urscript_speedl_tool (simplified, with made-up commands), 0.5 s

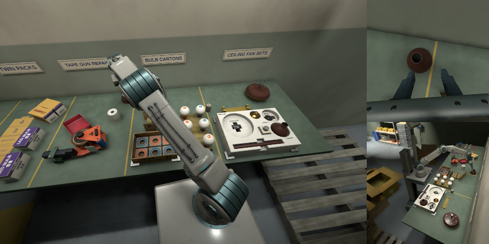R -339 536 693, -16 90 39, 93 0 38, 50. Base. Camera 668, 0 79 62, 100 0 0

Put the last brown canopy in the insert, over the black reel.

speedl(in_tool([0.006, -0.044, 0.073, 0.01, 0.00, -0.01]), a=5)
rq_move(140)
set_base([0.000, 0.000, 0.000])
